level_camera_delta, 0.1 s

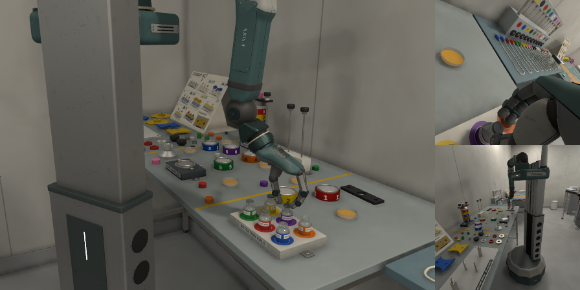R 169 366 829, 4 100 -2, 84 -4 -54, 22, tips 15 28 124, 24 66 125, 7 65 125. Base. Camera 444, 0 27 96, 100 -1 0

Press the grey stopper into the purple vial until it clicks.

R510491494500500500501t500500500i500500500m500500500 B500500500
